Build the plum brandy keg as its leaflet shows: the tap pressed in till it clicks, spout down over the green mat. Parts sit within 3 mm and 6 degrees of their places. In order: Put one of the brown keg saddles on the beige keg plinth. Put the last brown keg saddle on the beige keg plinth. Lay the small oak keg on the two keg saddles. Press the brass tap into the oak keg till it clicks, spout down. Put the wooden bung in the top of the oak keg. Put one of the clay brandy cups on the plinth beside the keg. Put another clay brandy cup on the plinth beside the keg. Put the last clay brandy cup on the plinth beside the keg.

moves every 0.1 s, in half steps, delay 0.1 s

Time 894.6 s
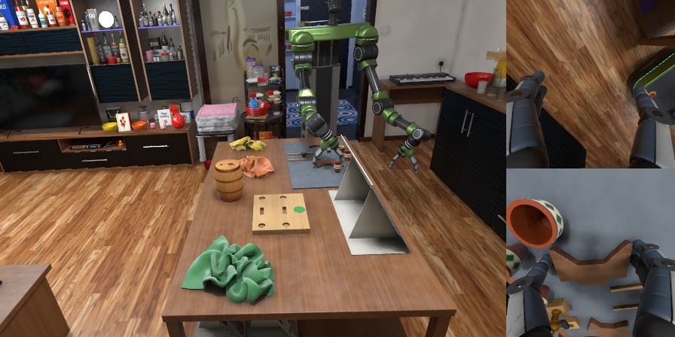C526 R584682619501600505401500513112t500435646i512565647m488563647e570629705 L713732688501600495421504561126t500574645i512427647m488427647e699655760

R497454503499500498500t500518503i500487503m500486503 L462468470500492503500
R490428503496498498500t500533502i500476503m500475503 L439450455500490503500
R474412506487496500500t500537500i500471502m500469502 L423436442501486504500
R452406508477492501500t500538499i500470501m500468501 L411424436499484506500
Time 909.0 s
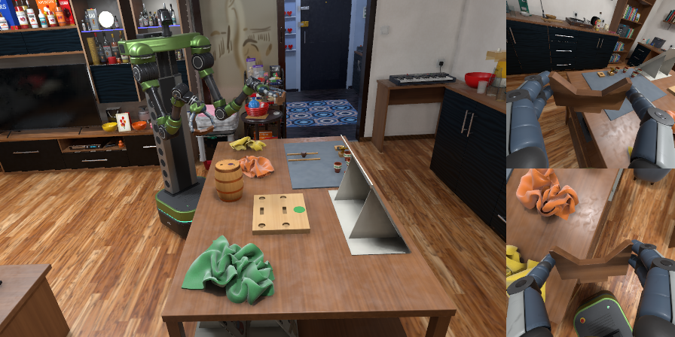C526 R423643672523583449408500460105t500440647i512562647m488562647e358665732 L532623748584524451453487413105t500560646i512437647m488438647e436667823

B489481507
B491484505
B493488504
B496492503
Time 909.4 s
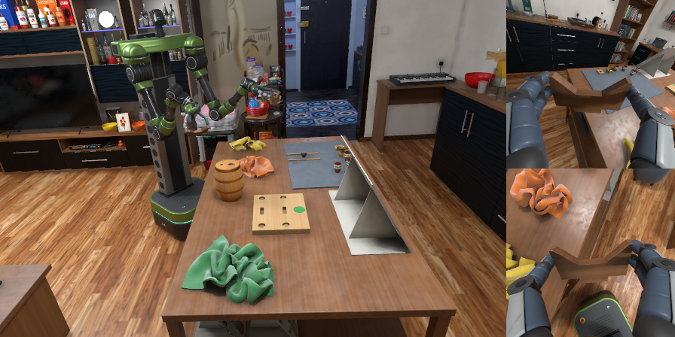C526 R417643671524583449409500458105t500440647i512562647m488562647e350665729 L525623749585524453455487412105t500560646i512437647m488438647e427667822

Lt500464499m500535501
hold
hold
hold
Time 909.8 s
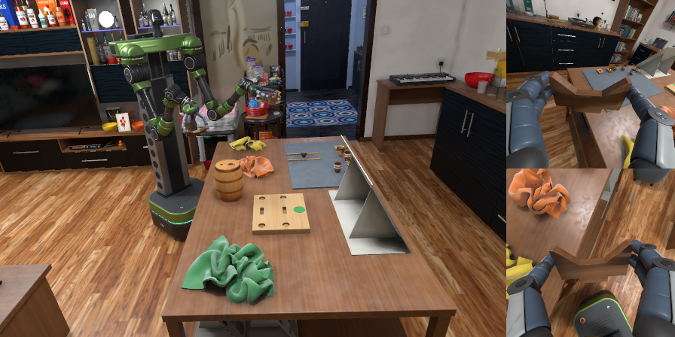C526 R415643670524583449409500458105t500440647i512562647m488562647e348665728 L523623749585524453455487412105t500560646i512438647m488438647e424667822

hold
hold
hold
hold
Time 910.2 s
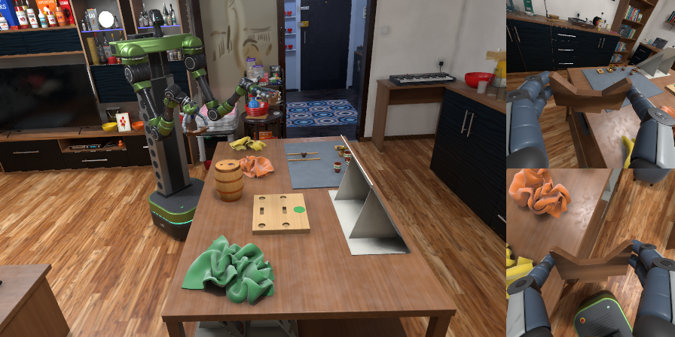C526 R416643670524583449409500458105t500440647i512562647m488562647e348665729 L523623749585524453455487412105t500560646i512438647m488438647e424667822

R505490496496498495500
R512478493491496492500
R523462484483494486500
R533450477478490480500
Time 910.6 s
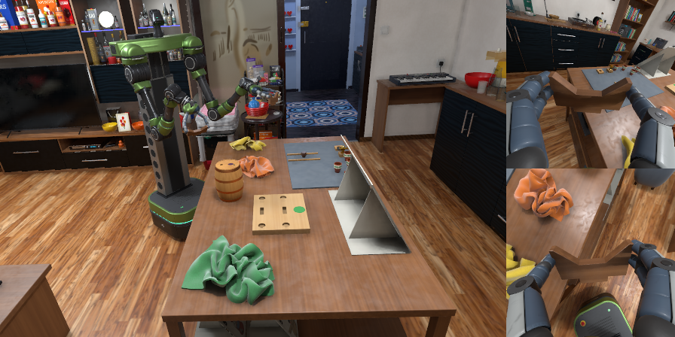C526 R417641669527581447410501457105t500440647i512562647m488562647e349665728 L523623749585524453455487412105t500560646i512438647m488438647e424667822

R541438471471488475500
R546432467469486472500
R546432467469488472500
R543436470471488475500
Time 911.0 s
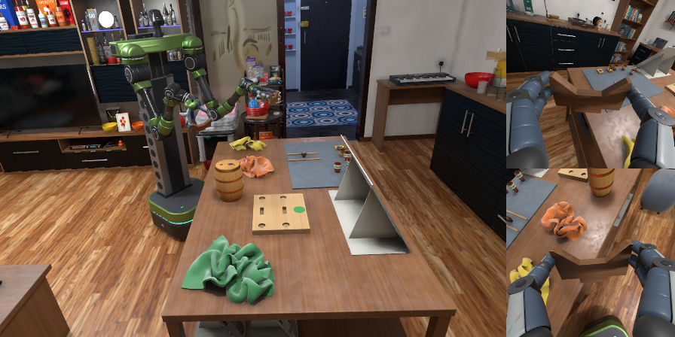C526 R425631664541566438414506450105t500440647i512562647m488562647e350664727 L523623749585524453455487412105t500560646i512438647m488438647e424667822

R535448476476490478500
R524460482482492484500
R514476491
R505488496493498495500
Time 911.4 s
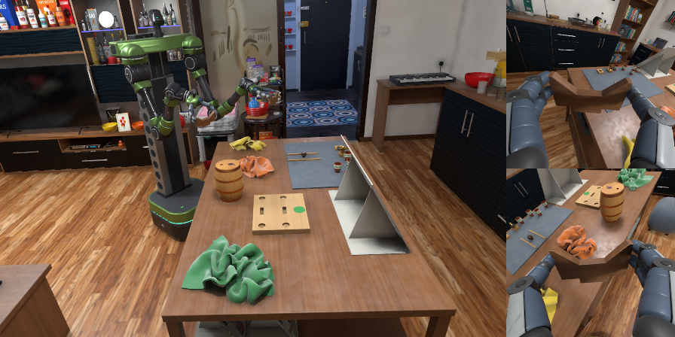C526 R431622660552552432418509444105t500440647i512562647m488562647e351663725 L523623749585524453455487412105t500560646i512438647m488438647e424667822

hold
hold
hold
B501499500
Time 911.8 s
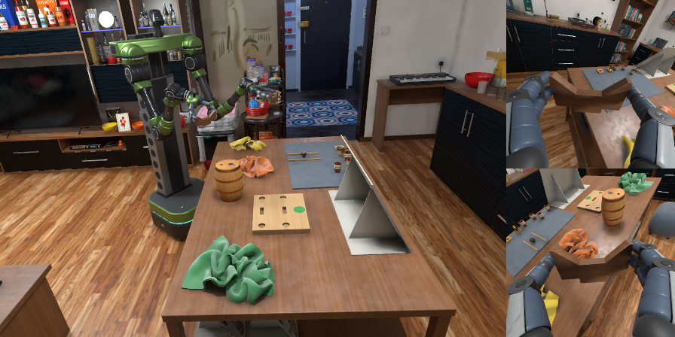C526 R431622659553550432418509444105t500440647i512562647m488562647e351663725 L523623749585524453455487412105t500560646i512438647m488438647e424667822

B503495502
B505489504
B508482506
B512476507
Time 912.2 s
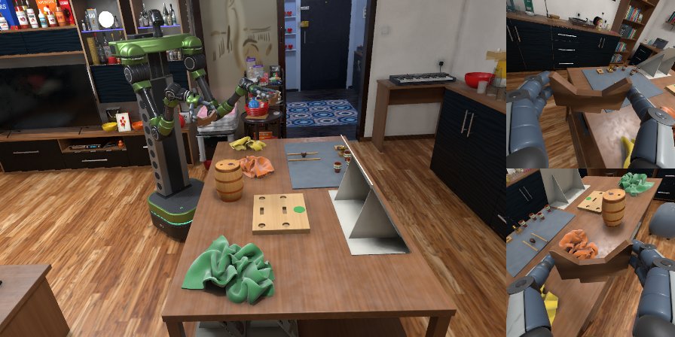C526 R432621658553550432418509443105t500440647i512562647m488562647e350663723 L523624748585524454456487411105t500560646i512438647m488438647e424667820

B515471509
B518466512
B520461514
B523455515
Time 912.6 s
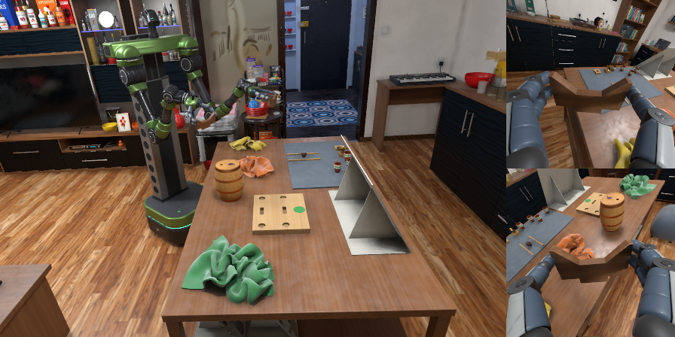C526 R433622646555550434420509441105t500440647i512562647m488562647e349663711 L521623739587524456458487410105t500560646i512438647m488438647e420667810

B525451516
B527447518
B529444519
B531440520
